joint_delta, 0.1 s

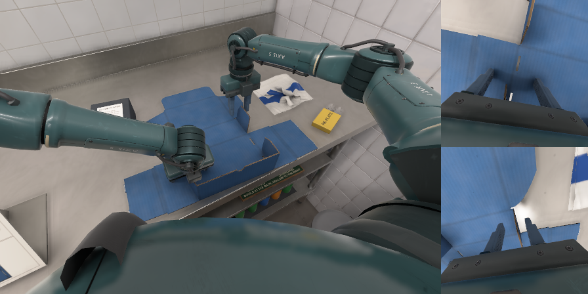R joints 75 41 -82 68 -98 87 -153, 548 -300 60, -6 0 -100, -1 -100 0, 43. L joints 94 -6 -122 93 -110 63 -71, 412 -75 17, 34 0 -94, 1 -100 0, 85. Torso joints 486. Base. Head -24 51. Camera 96 -30 509, 57 -26 -78, -41 -91 0

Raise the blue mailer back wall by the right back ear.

R503485501467504503481497 L489493489486491495500501 T499 B500500500
